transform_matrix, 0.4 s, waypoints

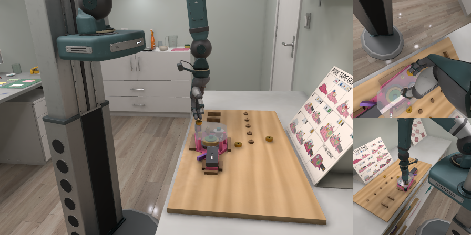R 403 99 120, 36 -48 -80, -47 64 -60, 52, tips 15 14 124, 24 81 125, 7 81 125. Base. Camera 771 -843 493, -41 84 -36, 90 43 -3
matrix: -0.805 -0.472 0.359 0.403 -0.593 0.644 -0.484 0.099 -0.002 -0.602 -0.798 0.120; gripper: 0.052; thumb: 0.015 0.014 0.124; index: 0.024 0.081 0.125; middle: 0.007 0.081 0.125
base: 0.000 0.000 0.000

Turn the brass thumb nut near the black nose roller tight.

matrix: -0.010 -0.798 0.603 0.412 -1.000 0.009 -0.005 0.115 -0.001 -0.603 -0.798 0.119
